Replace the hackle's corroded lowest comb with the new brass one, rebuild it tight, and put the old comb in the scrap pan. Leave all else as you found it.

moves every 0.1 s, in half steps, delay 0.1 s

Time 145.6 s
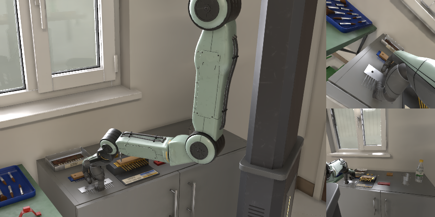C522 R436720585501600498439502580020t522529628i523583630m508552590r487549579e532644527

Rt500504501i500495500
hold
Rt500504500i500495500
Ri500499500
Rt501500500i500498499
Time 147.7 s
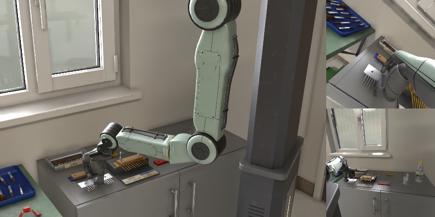C522 R437712586502600498439502580016t522532629i523579631m508554576r486551567e534644526

R509438511
R513430514
R516432517
R517438519
R522460525499500498500
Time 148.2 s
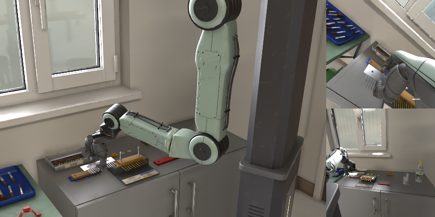C522 R440695589501600498439502580016t522532629i523579631m508554576r486551567e535644525

R530480533499502498500
R546492550
R559496564498504499500
R568494571499504498500
R569494573499504498500
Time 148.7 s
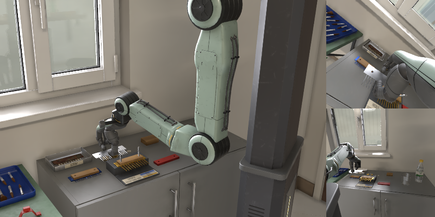C522 R452690602502600496441504581016t522532629i523579631m508554576r486551567e534644525

R561500565
R550506553
R534514536
R519520520
R509518507
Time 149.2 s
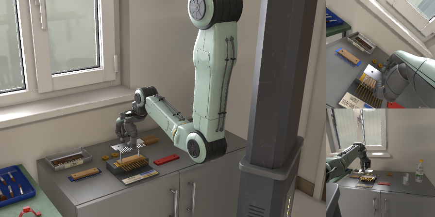C522 R466692617503600495442506581016t522532629i523579631m508554576r486551567e533644526

R500512500
R499506498
hold
hold
hold
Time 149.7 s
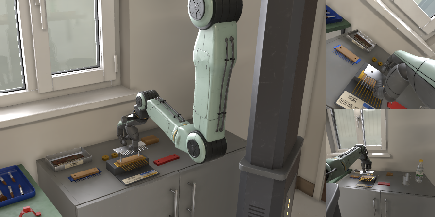C522 R467694617503600496442505582016t522532629i523579631m508554576r486551567e533644526

R501500498498502499500
R501504498
R501506498
R501506498498500499500
R500508500
R500508500
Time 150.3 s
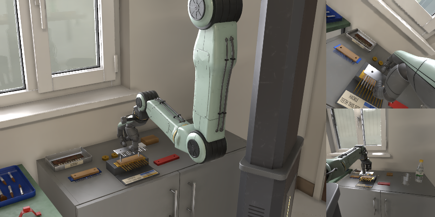C522 R467696617503600494443507582016t522532629i523579631m508554576r486551567e533644526

R500504500
hold
hold
R500510500
R500522500
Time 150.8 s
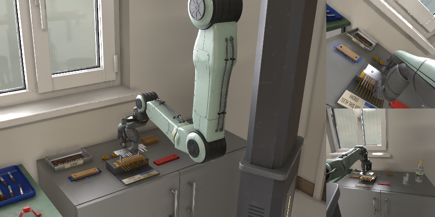C522 R467698617503600494443507582016t522532629i523579631m508554576r486551567e533644526

R501528498
R501528498
R500526500
R500524500t500508496i501492497
R500514500t500503499i500497499
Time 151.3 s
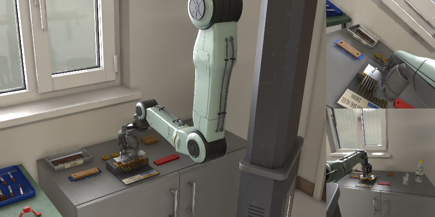C522 R467706617503600494443507582016t522532629i523579631m508554576r486551567e533644526

R500504500t500499500i500501500
hold
Rt500498500
Rt500496500i499504500m500499505r500498505
Rt500497500i499504500m500498508r501497507
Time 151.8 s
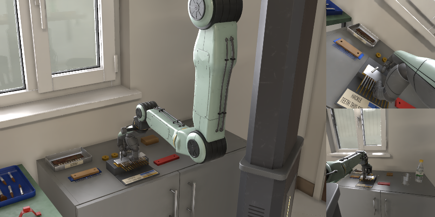C522 R467706617503600494443507582018t522530629i523581631m508553577r486550568e533644526

Rm500498509r501497508
Rm500500507r500499507
Rt500500499m500501505r500500505
Rr500501503
Rm499500502r500501502
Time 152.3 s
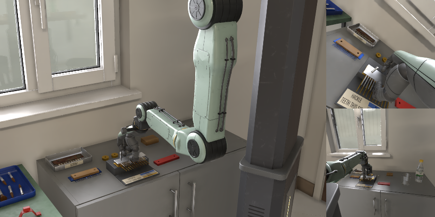C522 R467706617503600494443507582021t522528628i522584631m508553589r487548579e533644526

hold
R500498500m500500501
R500484500
R496468499
R483452495
R469444491
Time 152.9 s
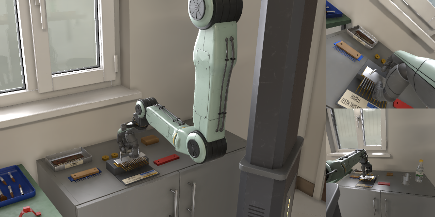C522 R465699616503600494443507582021t522528628i522584631m508552590r486549580e533644526

R460452489
R454470487502500501500
R445488487
R436506484
R429526480501500502500
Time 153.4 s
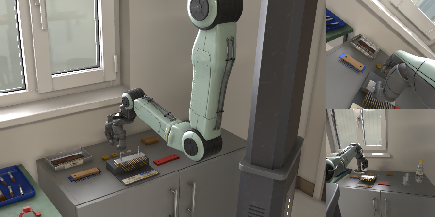C522 R451693612503600495443506582021t522528628i522584631m508552590r486549580e529644531

R425544479503500503500
R419554478503500503500
R417554477503500503500
R425554479
R438554483
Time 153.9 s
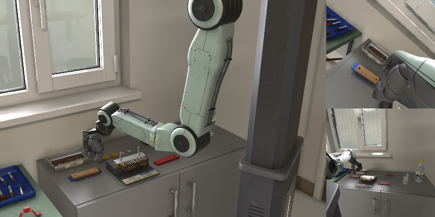C522 R429707607502600498443503582021t522528628i522584631m508552590r486549580e519643536

R460546489501500502500
R481532495
R494516498
hold
hold
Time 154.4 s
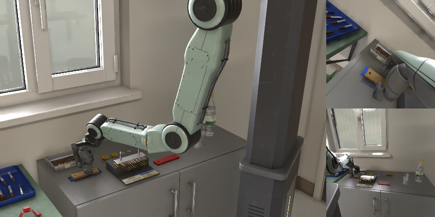C522 R423714605501600498443502582021t522528628i522584631m508552590r486549580e515642538

R502506501
R502512501
R500516500
R500516500
R500516500
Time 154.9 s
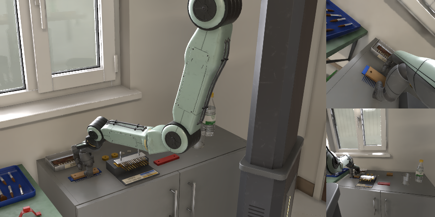C522 R423718605501600498443502582021t522528628i522584631m508552590r486549580e514642538

R500512500
hold
hold
Rt500501500i500498499
Rt500505501i501495500
Rt500505500i501495500
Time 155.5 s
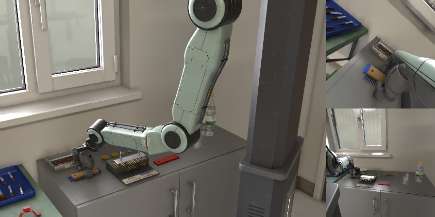C522 R423719605501600498443502582019t522530629i523582630m508552590r486549580e514642538

Rt500504500i500495500
Rt500499499i500499499
Rt500501499i500497498m500500498r500500498
Rt501505498i501494497m500499496r500500496
Rt501506498
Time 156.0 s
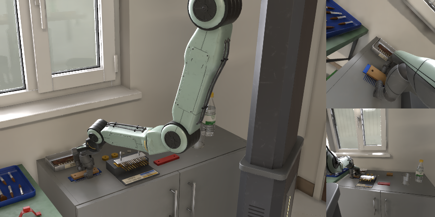C522 R423719605501600498443502582015t522532628i523579630m508552588r486549578e514642538

Rt501507498i501493498m500500496r500500497
Rm500500496r500500497
Rm500500496r500500497
Rm500500496r500501497
Rm500500496r500501497
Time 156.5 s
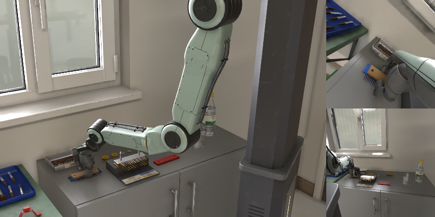C522 R423719605501600498443502582014t523533629i523579630m508552581r486549573e514642538

hold
R500496500i501492497m500501497r500501497
R500490500
R502484501
R502480501m500501498r500501498
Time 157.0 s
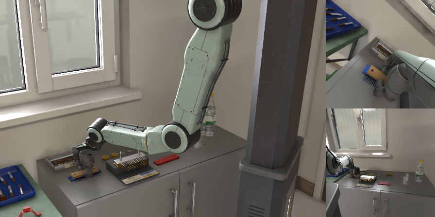C522 R423717605501600498443502582014t523533629i523579630m508553577r486551569e515642538

R504470501
R508462502
R512450503
R517440505
R533430509
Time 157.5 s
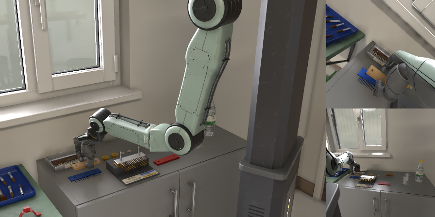C522 R426707606501600499443502582014t523533629i523578630m508554575r486552567e517642537

R546426513499500498500
R546438513
R544456512496500499500
R555476517497500497500
R571490522497500495500
